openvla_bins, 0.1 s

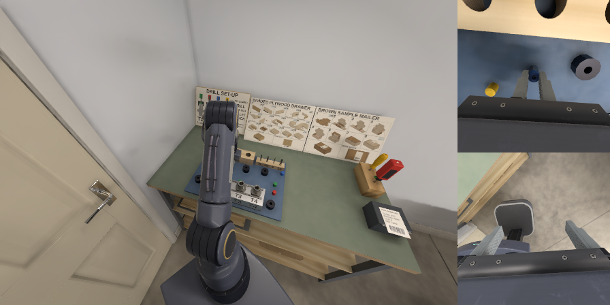R 503 323 243, 0 71 71, 59 57 -57, 110. L 11 74 913, 0 71 70, 95 23 -23, 17. Base. Head 54 45. Camera 1597, 0 -71 -71

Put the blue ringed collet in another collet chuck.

128 128 128 128 128 128 255 128 121 120 128 128 128 1 128 128 128 128 128
